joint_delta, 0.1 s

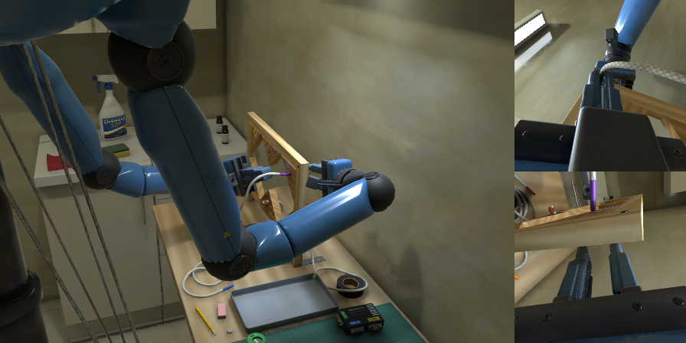R joints 22 11 94 76 -94 17, 553 -175 243, 37 90 -25, 14 22 97, 25. L joints -14 15 62 114 -89 164, 471 -93 246, -13 -91 40, -2 -40 -92, 4. Torso joints 790. Base. Camera -307 -720 731, 69 58 -43, 65 -76 2

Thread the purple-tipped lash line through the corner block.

R494497502501508499500 L498509487500501496496 B500500500
